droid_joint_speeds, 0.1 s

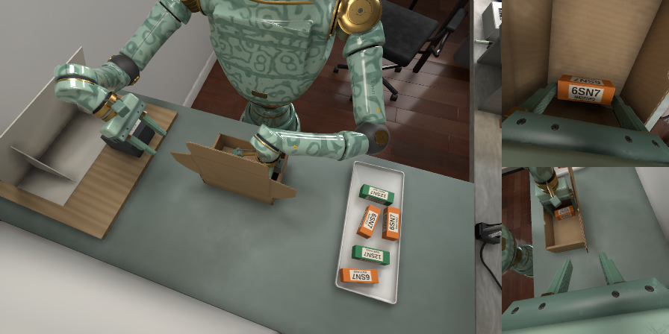R joints 63 31 -25 95 138 -138 12, 512 -166 228, 0 57 -82, 100 1 1, 50. L joints 60 29 -64 108 108 -132 25, 433 119 36, 0 1 -100, -100 1 0, 102. Torso joints 322. Base. Camera 765 210 820, -40 -17 -90, -33 94 -4

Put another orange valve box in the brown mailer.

[0.00, -0.01, 0.00, 0.00, 0.00, 0.00, 0.00, 0.54, 0.67, 0.19, -0.18, 0.25, 0.78, -0.10, 0.40, 0.07, 0.000, 0.000, 0.000, 0.00]
